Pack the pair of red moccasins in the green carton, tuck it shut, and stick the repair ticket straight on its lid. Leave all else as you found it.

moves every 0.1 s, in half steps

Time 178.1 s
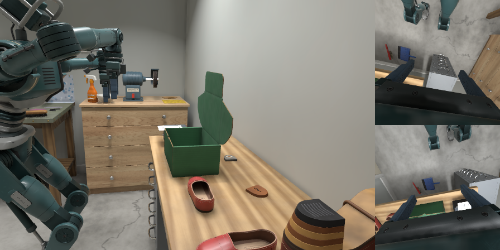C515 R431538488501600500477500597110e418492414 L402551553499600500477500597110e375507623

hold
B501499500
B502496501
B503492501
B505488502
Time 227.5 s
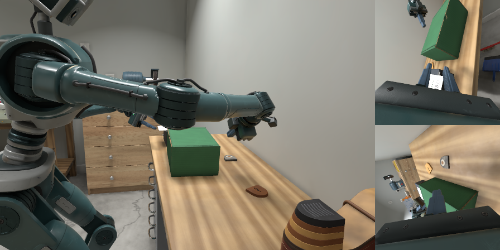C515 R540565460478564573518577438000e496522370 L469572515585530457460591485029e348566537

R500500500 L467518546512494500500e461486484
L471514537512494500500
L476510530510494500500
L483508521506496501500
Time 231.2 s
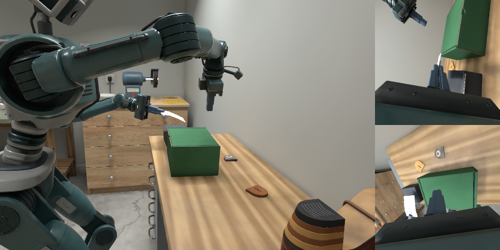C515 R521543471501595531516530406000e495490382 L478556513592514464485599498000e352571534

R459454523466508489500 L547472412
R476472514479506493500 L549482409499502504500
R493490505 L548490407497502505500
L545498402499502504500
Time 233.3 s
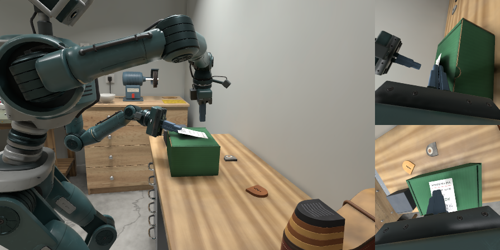C515 R516558474506598518513517402000e494489392 L497564468589518457479598498000e381589506

R500574500 L500522500
R502554500 L500512500
R500536500
R500524500
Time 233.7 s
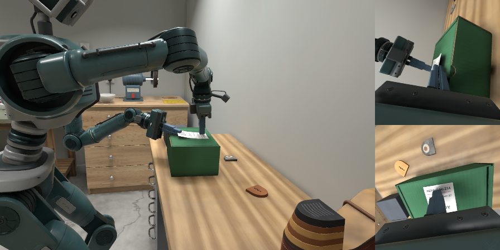C515 R516569474506598518514517402000e496495393 L497566468589518457479598498000e380588506

R500522500
hold
R502508500
hold
L500500500500502500500
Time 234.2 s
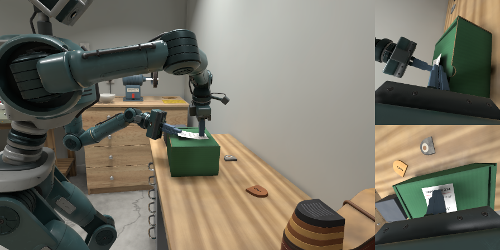C515 R516570474506598518514517402000e496496393 L497566468589518457479598498000e380588506

hold
hold
L500500498500500500512
hold
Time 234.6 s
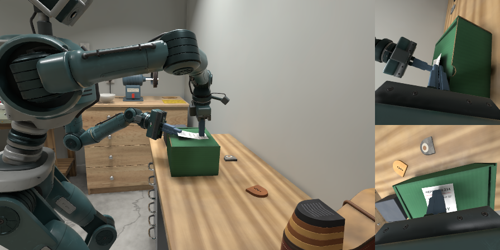C515 R516570474506598518514517402000e496496393 L497566468588518457479598498000e380588507

hold
hold
L496502501
L484498499
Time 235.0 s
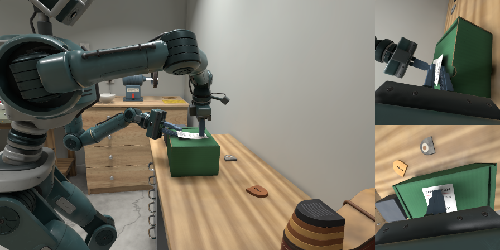C515 R516570474506598518514517402000e496496393 L497566468588517457480598498012e380588507

L471496496
L465492495
L465492493500502500506
L463494494500508500500
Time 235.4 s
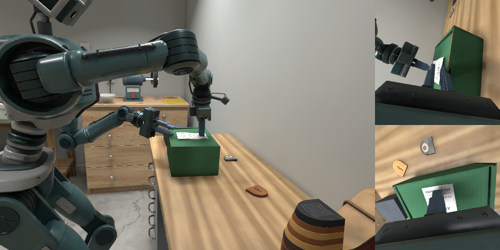C515 R516570474506598518514517402000e496496393 L489564467588517456480598498018e373588506

L458498492500516500511
R502498500 L456502491500524500500
R496490499 L454506489500532500513
R465490495 L452508489500534500500
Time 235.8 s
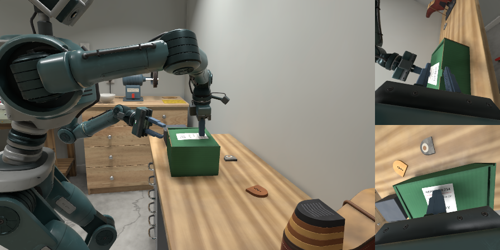C515 R516570474506598518514517402000e496496393 L481565466582518445479598501033e368583521

R438496491 L454506491500532500500
R452510493 L471504494500520500500
R483518497
R498514500
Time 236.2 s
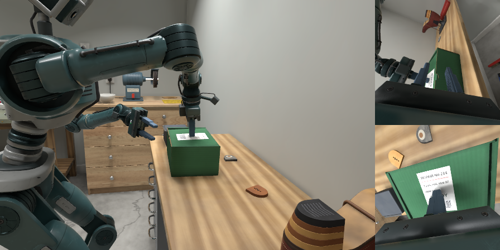C515 R507571473506598518513517402000e496494391 L473566465570518431480598504040e368576535

L500500500
hold
R502506500
R502496500
R496490499
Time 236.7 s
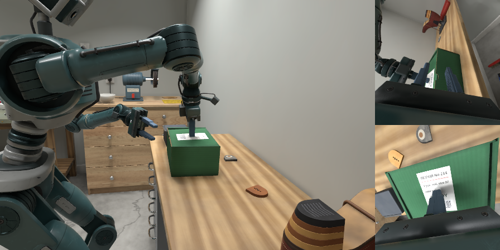C515 R507571473506598518513517402000e496494391 L473566465570518431480598504040e368576535

R465490495e495478497
R438496491
R452510493
R483518497
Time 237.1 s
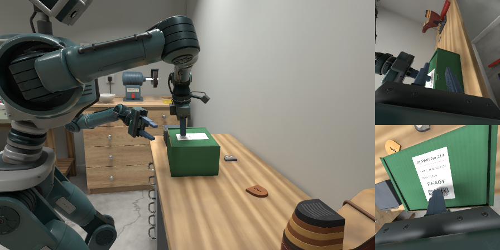C515 R498569472506598518514517403000e495490390 L473566465571518431480598504040e368576535

R498514500500500500500
hold
hold
R500502500
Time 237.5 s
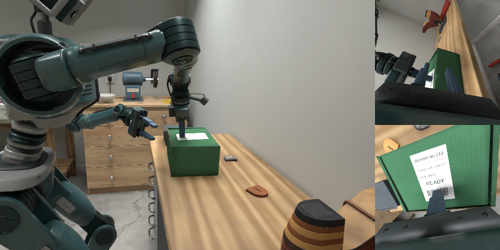C515 R498571471507598519514518402000e495491390 L473566465570518431480598504040e368576535

R501478496
R502450490500500500515
R502432475
R504426459500500500530
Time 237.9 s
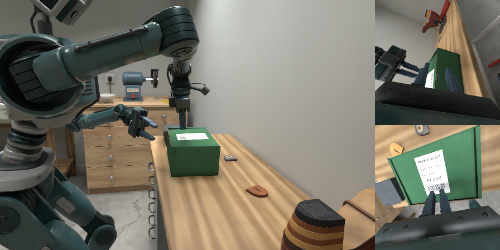C515 R498560468507598519513518402016e494486386 L473566465570518431480598504040e368576535

R504424447
R505422441500500500529
R505422439
R505428443
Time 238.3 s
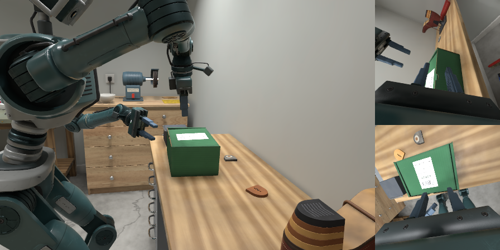C515 R499543455507598519513518402050e490480371 L473566465570518431480598504040e368576535

R502456463
hold
R500502500498498500500
hold
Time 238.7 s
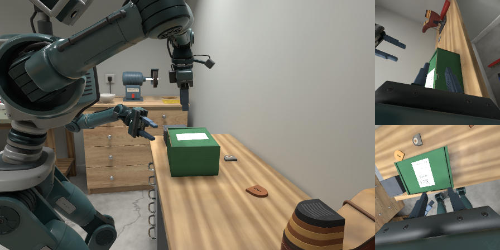C515 R499539452507598518514517402050e488479367 L473566465570518431480598504040e368576535

hold
hold
hold
hold
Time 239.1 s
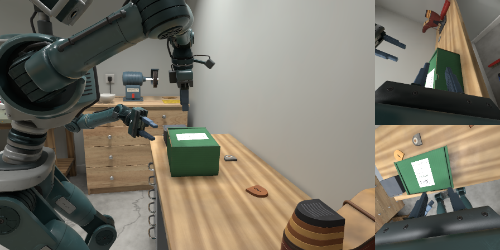C515 R499539452507598518514517402050e488479367 L473566465570518431480598504040e368576535

hold
hold
hold
hold
